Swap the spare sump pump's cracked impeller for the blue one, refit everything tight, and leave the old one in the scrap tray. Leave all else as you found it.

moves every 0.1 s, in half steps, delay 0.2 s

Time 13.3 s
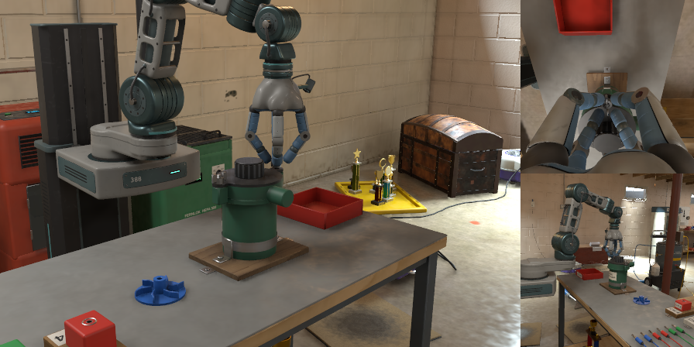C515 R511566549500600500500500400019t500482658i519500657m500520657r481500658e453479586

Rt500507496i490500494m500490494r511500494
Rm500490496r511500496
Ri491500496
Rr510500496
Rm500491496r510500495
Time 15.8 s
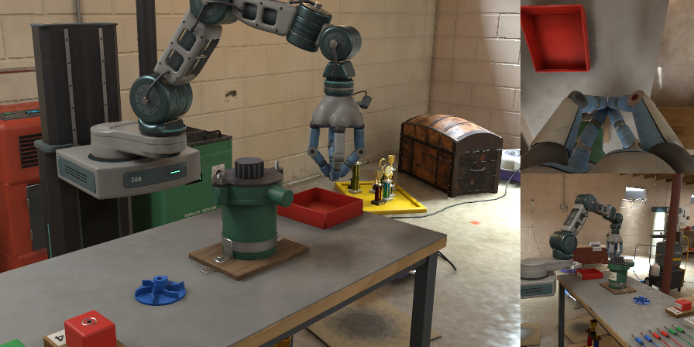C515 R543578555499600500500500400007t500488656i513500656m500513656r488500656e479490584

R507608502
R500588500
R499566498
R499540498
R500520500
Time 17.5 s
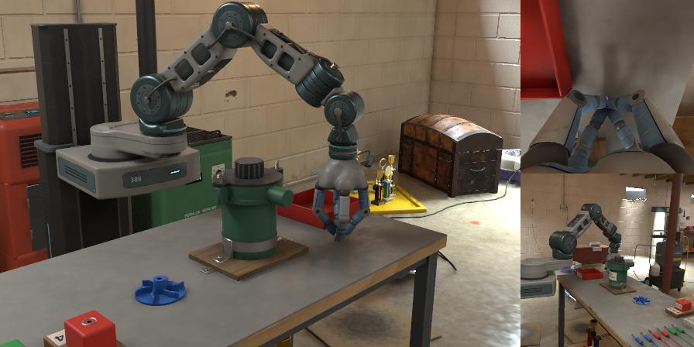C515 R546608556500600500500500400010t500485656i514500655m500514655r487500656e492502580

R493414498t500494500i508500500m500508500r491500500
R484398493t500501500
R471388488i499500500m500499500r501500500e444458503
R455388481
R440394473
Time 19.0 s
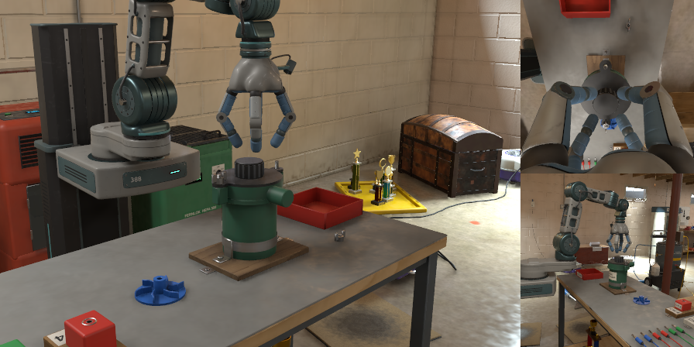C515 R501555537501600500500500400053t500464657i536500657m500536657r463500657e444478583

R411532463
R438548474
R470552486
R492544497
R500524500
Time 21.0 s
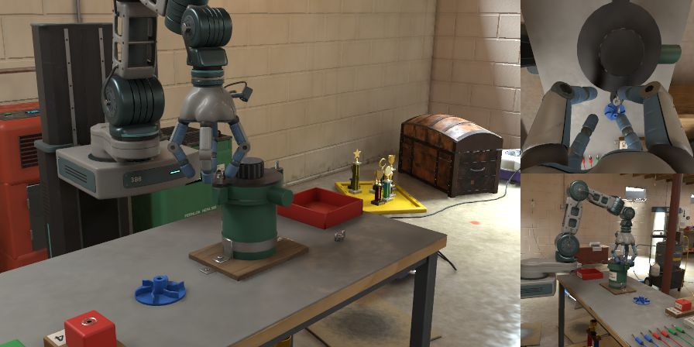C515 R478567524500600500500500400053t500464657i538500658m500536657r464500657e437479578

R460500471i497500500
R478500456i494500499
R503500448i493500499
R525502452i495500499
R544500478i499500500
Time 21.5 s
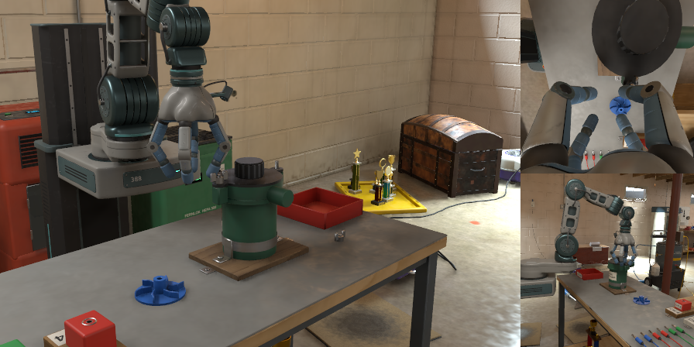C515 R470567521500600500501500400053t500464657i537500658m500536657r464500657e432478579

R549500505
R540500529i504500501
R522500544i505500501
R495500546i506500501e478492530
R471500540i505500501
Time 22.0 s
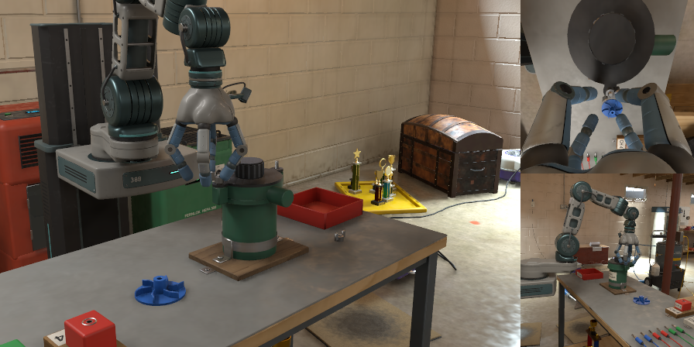C515 R479567519500600500500500400053t500464657i532500657m500536657r464500657e439479574

R455498518i503500501
R454498495
R464500470i497500499
R478500456i494500499
R504500446i493500498
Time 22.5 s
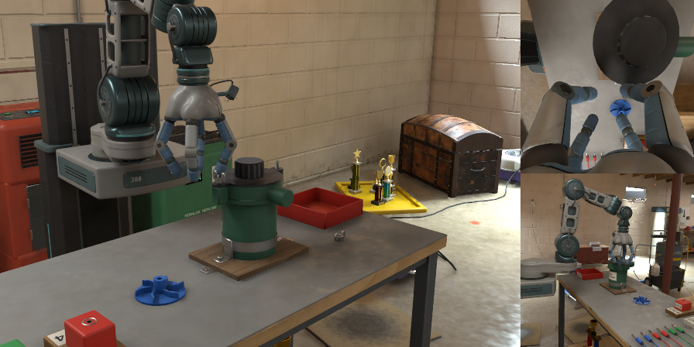C515 R472567525500600500501500400053t500464657i543500659m500536657r464500657e432478580

R526502451i496500499
R544502481i499500500
R549500508i502500501
R539500530
R521500543i505500502
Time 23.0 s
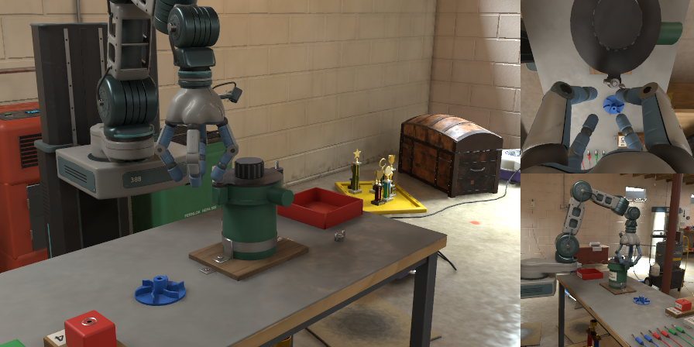C515 R476567516500600501500501400053t500464657i531500656m500536657r464500657e436479573

R494500548i506500502
R470500539i505500501
R455498515
R451498492
R464500470i497500499
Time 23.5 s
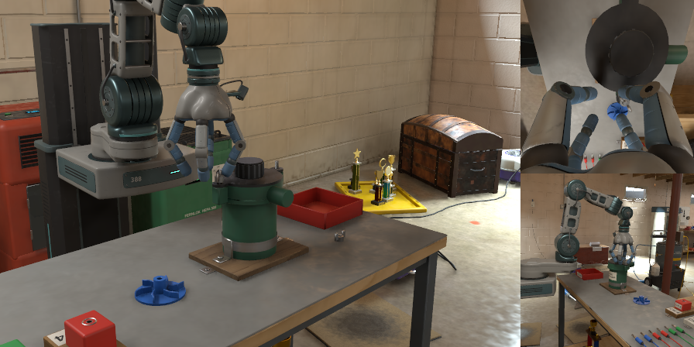C515 R476567526500600500500500400053t500464657i540500659m500536657r464500657e435478579

R481500456i494500499
R507500447i493500498
R529500454i495500499
R545500485i498500499
R549498511
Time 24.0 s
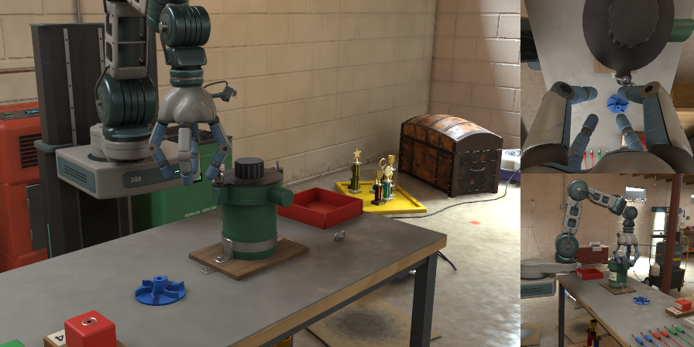C515 R470566518500600500501500400053t500464657i537500658m500536657r464500657e433478576

R535500531i501500500
R517500541
R505498530
R503498510
R515500493
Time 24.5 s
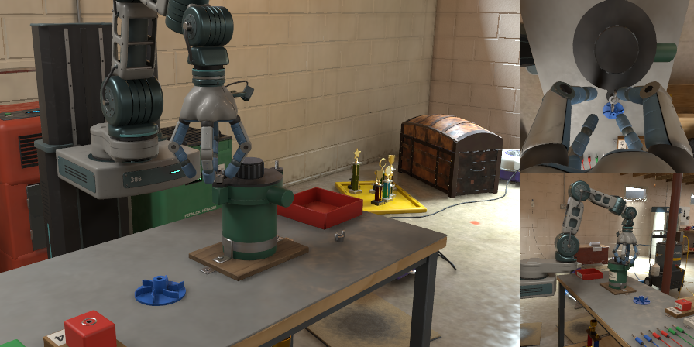C515 R480566522500600500500500400053t500464657i536500657m500536657r464500657e438479576

R525500486
R519500492
hold
R500498500
hold
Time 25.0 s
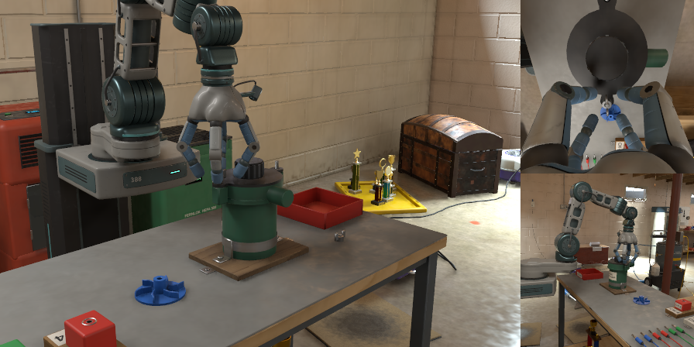C515 R484566521500600500500500400053t500464657i536500657m500536657r464500657e440479575

Rt500505500i495500500m500495500r505500500
Rt500511500i489500500m500489500r511500500
Rt500511500m500488500
Rt500512500i489500500m500488500r511500500
Rt500512500i489500500m500488500r511500500
Rt500511500i489500500m500488500r511500500
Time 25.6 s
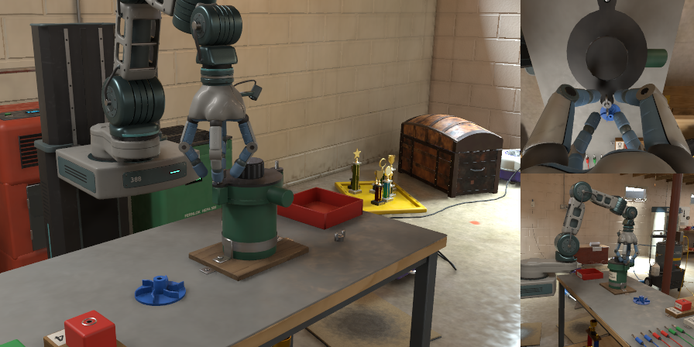C515 R484566521500600500500500400036t500473657i528500657m500528657r472500657e440479575

Rt500505500i490500500m500495500r510500500
Rt500504500i495500500m500495500r504500500
Rt500501500i500500499m500499500r502500500
Rt500504498i495500497m500494497r504500497
Rt500508495i489500494m500488493r510500494
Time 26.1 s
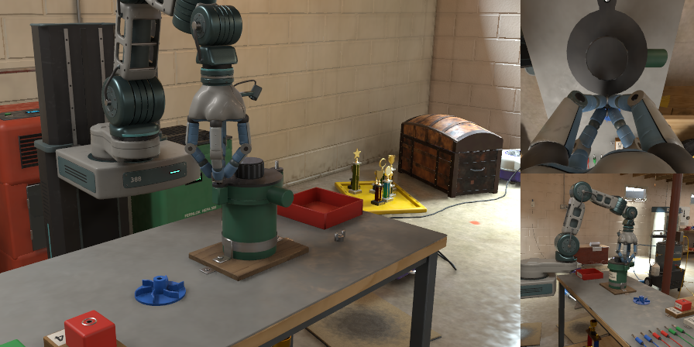C515 R484566521500600500500500400011t500485658i515500658m500515658r485500658e440479575

Rt500510494i485500492m500485491r514500492
Rt500509495r512500494
Ri488500493m500487493
hold
hold
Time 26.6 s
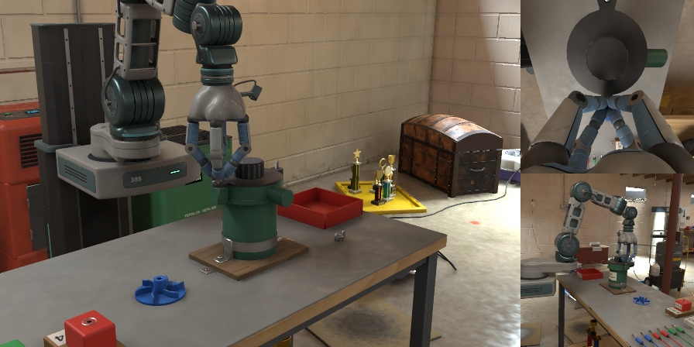C515 R484566521500600500500500400006t500488656i513500656m500513656r487500656e440479575

R500490500
R500478500
R500466500
R500460497
R500462479
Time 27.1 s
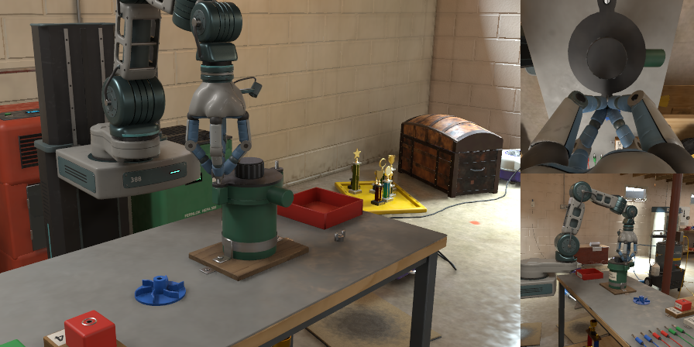C515 R484564521500600500500500400006t500488656i513500656m500513656r487500656e440479575

R503472455
R507492425
R510514404
R512544400
R510570407
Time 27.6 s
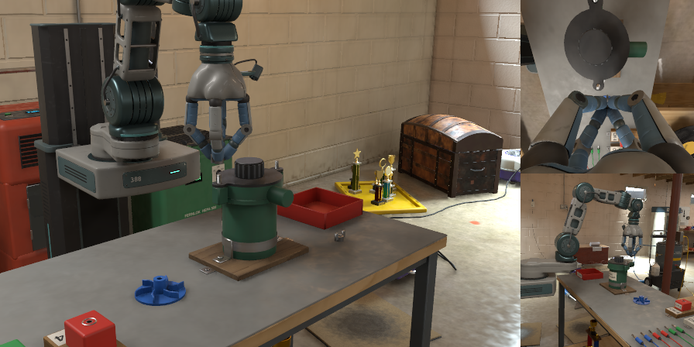C515 R485556512500600500500500400006t500488656i513500656m500513656r487500656e442481570

R508592427
R506608445
R504616462
R502618475
R501614486
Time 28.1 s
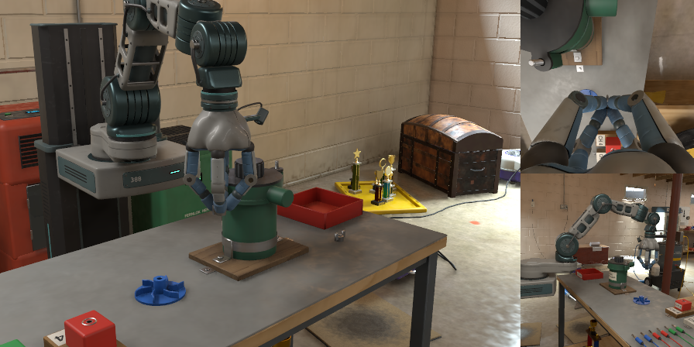C515 R487575490500600501500501400006t500488656i513500656m500513656r487500656e451493550

R502608493
R500588497
R500566500
R498540501
R501522502
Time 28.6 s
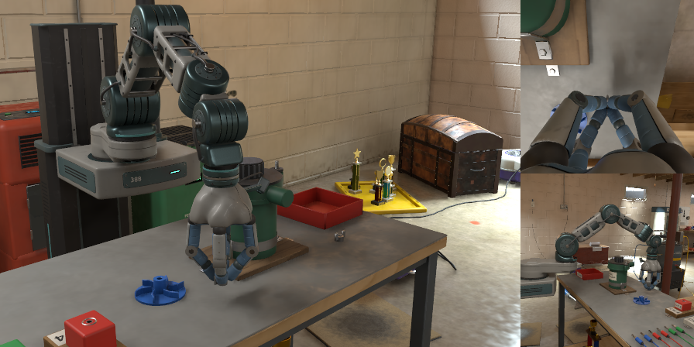C515 R487602486500600501500501400006t500488656i513500656m500513656r487500656e455505541

R501508502
hold
hold
hold
R500502500t500504498i494499497m500494497r506499497
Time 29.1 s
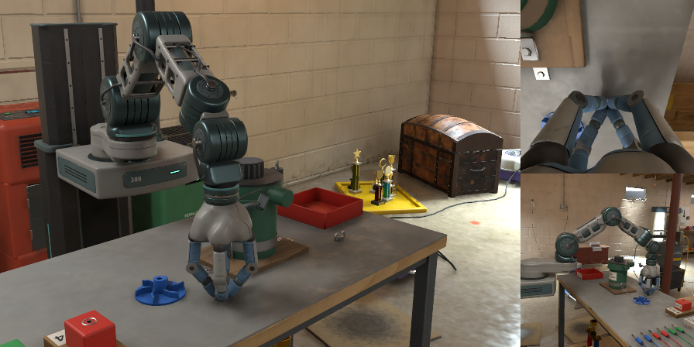C515 R487610486500600500500500400006t500488656i513500656m500513656r487500656e456507539

Rt500499500i501500500m500501500r501500500
Rt500498500i502500500m500502500r498500500
R500498500t500496500i504500500m500504500r496500500
R500484500t500489500i511500500m500511500r488500500
R500464500t500474500i526500500m500526500r473500500
R498438501t500469501i533500501m500533501r467500501
R500420503t500476501i524500501m500525501r476500501
R502400509m500514500
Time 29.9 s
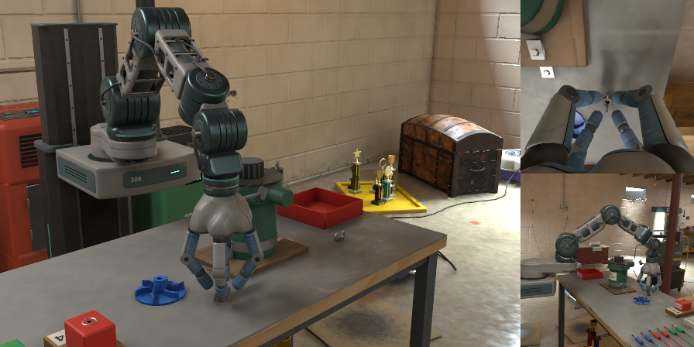C515 R487605486500600500500500400043t500468657i531500657m500530657r469500657e456505540

R504388517
R506386529
R508390540e481460543
R512398553
R512406569
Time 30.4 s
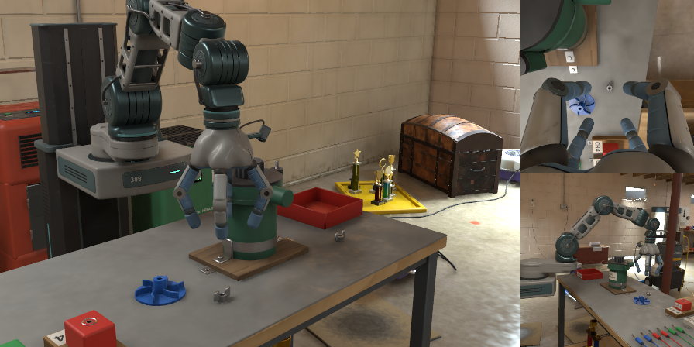C515 R488577491501600499500499400080t500451658i549500658m500549657r451500658e452494549

R519422587
R522440600
R522462608
R523478612
R522494605
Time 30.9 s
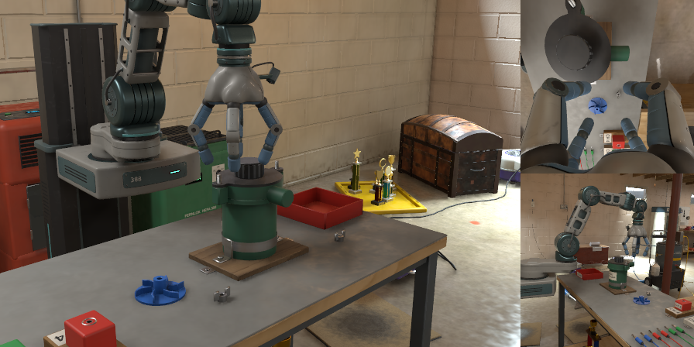C515 R493556512501600499500499400080t500451658i549500658m500550657r451500658e447483566

R517508588
R511522556
R507528526
R502522509
hold
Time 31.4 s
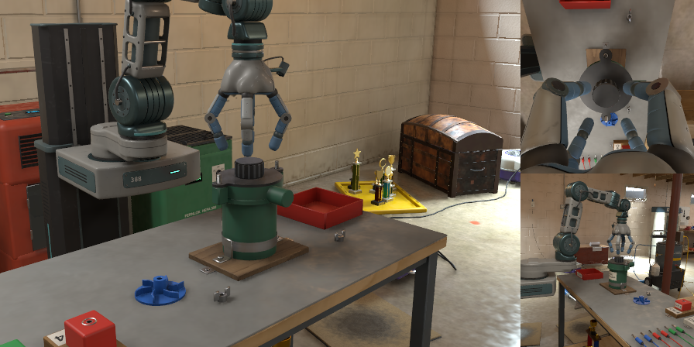C515 R497557534500600499500499400080t500451658i549500658m500550657r451500658e444479581

hold
hold
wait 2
R500522500t500512500i488500500m500488500r512500500
R500542500
R500542500t500513500i488500500m500488500r512500500
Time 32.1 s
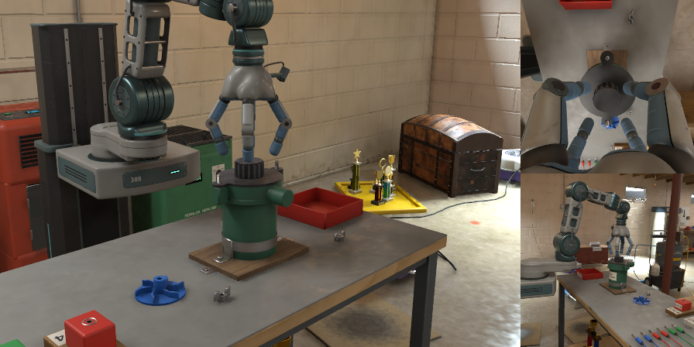C515 R497559535500600500500500400080t500451658i549500658m500550657r451500658e444479581

R500528500t500511500i488500500m500488500r512500500
Rt500501500i495500500m500495500r505500500
R500504500t500503499i496500499m500497499r504500499
Rt500509496i487500495m500488495r512500495
Rt500515494i479500491m500480492r521500491
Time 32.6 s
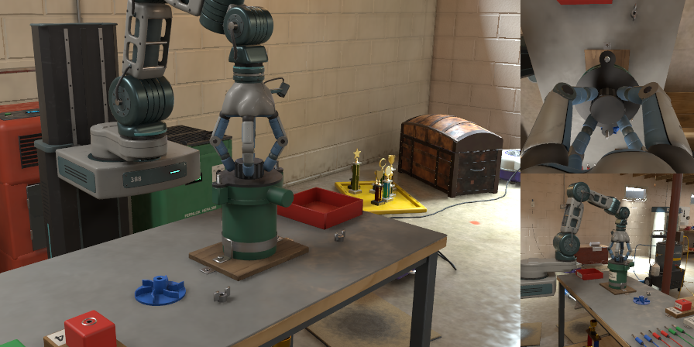C515 R497566535500600500500500400052t500465658i536500658m500536658r464500658e446479580

Rt500516494i476500490m500477491r524500490
hold
R500500500
R500496500
R500488500
R500478500
R502470499
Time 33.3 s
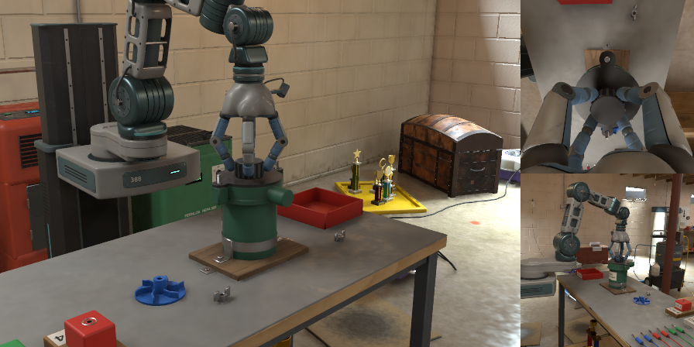C515 R497567535500600500500500400050t500466657i534500657m500535657r465500657e446479580

R500462500
R496458498
R476464497
R451472495
R418486491
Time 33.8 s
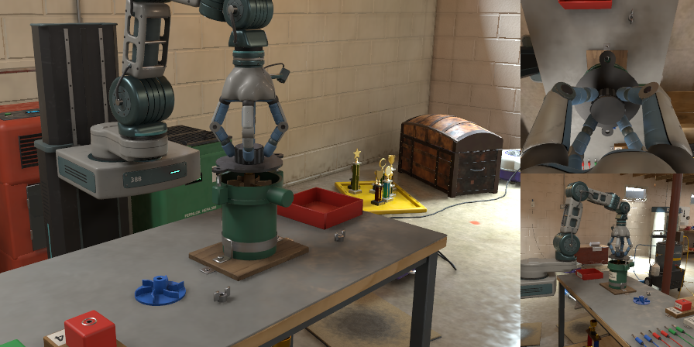C515 R497558535500600500500500400050t500466657i534500657m500535657r465500657e444479582

R395496488
R382510488
R379524488
R385542488
R392558488
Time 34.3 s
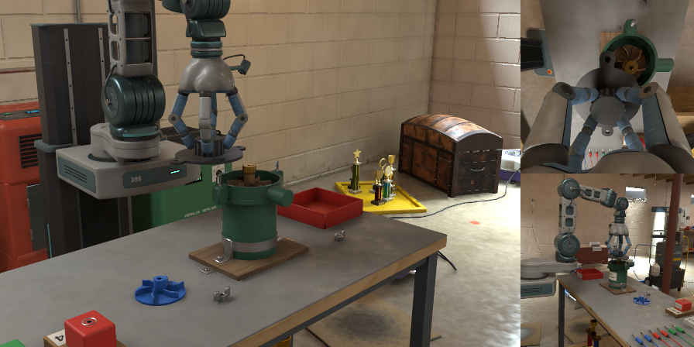C515 R475556532501600500500500400050t500466657i534500657m500535657r465500657e429477587

R406576489e464500494
R421592491
R439606494
R458614497
R475614498
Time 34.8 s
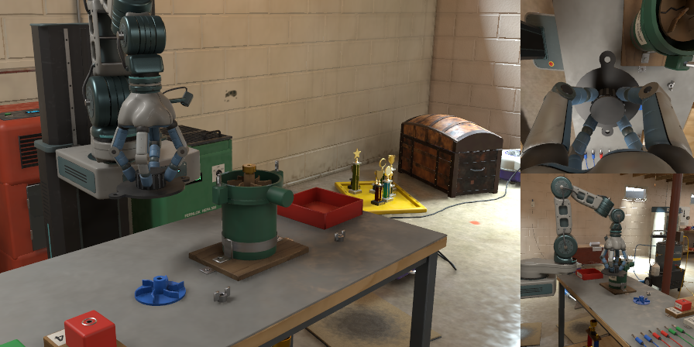C515 R448573529501600500500500400050t500466657i534500657m500535657r465500657e418477588

R486608499
R494588500
R499566498
R500540500
R500520500
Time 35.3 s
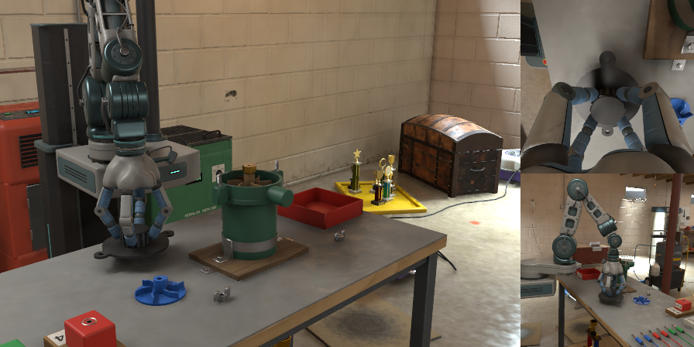C515 R441602529500600501500501400050t500466657i534500657m500535657r465500657e424479569

R500506500
hold
hold
Rt500507498i488500496m500488496r512500496
Rt500499500i501500500m500499500r501500500
R500498500t500498500i502500500m500502500r498500500
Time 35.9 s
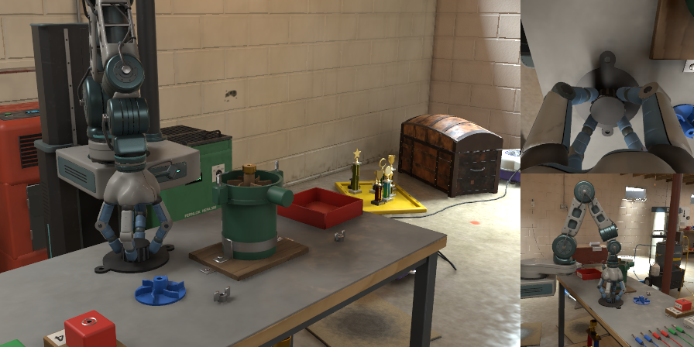C515 R441608529500600500500500400051t500466657i535500657m500536657r465500657e426481563

R500494500t500496500i504500500m500504500r496500500
R500480500t500494500i506500500m500506500r494500500
R501462502500502500500m500506500r494500500
R503438500500512500500m500503500r497500500
R504418499500524500500i501500500
R511398501500542500500m500499500
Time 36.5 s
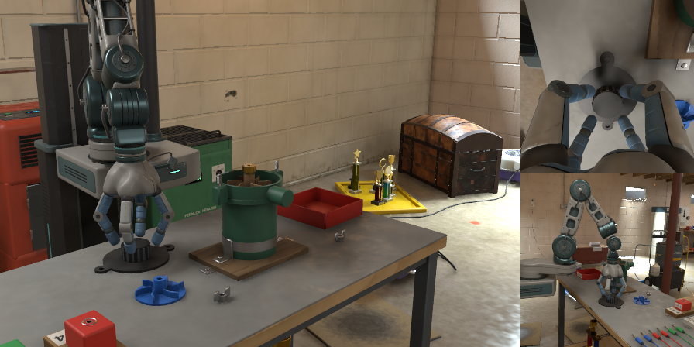C515 R441602529500600500499500400065t500459657i542500658m500542657r458500658e425480568

R524386503501558502500
R541386504501572502500
R558392506503582500500e515502548
R576406509502586499500e528502529
R590420510500588500500
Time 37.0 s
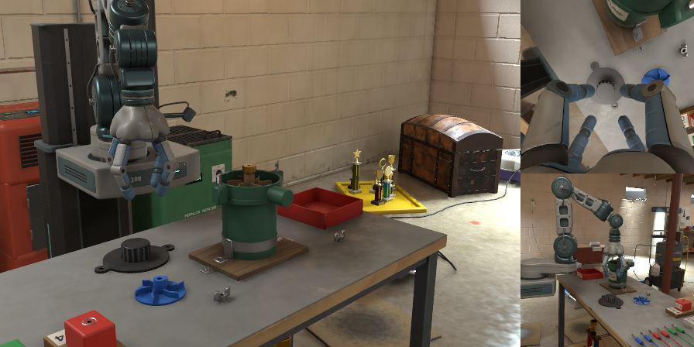C515 R447574530500600499451500413065t500458657i542500658m500542657r458500658e421477589

R607438511501590502500
R615456512503588500500
R621474512502582499500
R621486512500574500500
R611498513500560500500
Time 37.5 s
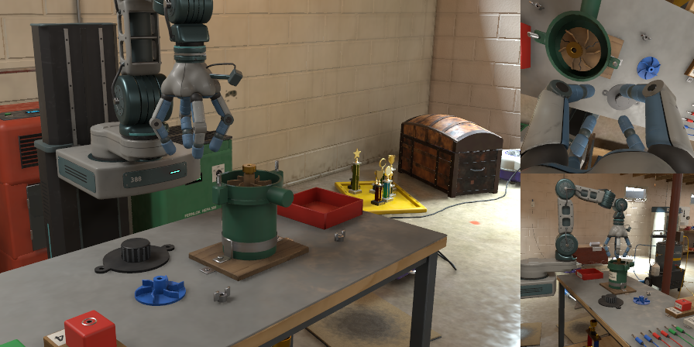C515 R473556532500600500403500475065t500458657i542500658m500542657r458500658e434477592

R593510510499544498500
R558522506499526498500
R528528502499514498500
R510520499
hold
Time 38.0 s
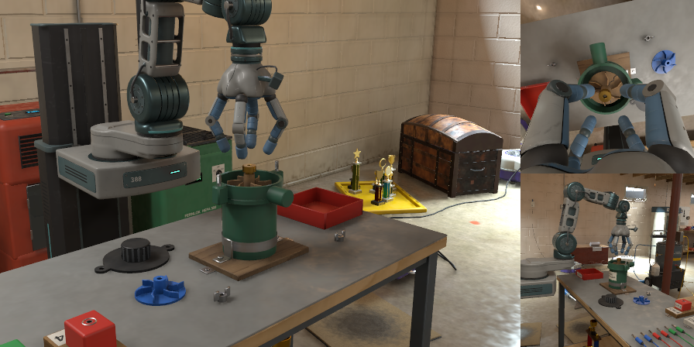C515 R497559535500600500402500518065t500458657i542500658m500542657r458500658e450478588

hold
hold
hold
R500520500t500505500i494500500m500494500r506500500
R498536501t500511500i488500500m500488500r512500500
R500536500t500511500i488500500m500488500r512500500
